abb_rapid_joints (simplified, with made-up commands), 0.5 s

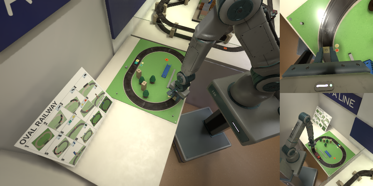R joints 28 42 0 138 47 -1 -101, 342 -148 846, 0 0 -100, 44 -90 0, 22. Torso joints 613. Base. Camera 689 192 1617, -16 -48 -86, -96 28 2
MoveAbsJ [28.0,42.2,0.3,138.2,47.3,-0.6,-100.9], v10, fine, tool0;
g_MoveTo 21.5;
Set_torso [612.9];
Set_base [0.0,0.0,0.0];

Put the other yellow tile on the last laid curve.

MoveAbsJ [31.7,44.9,4.4,137.7,46.7,-4.2,-100.5], v40, fine, tool0;
g_MoveTo 16.5;
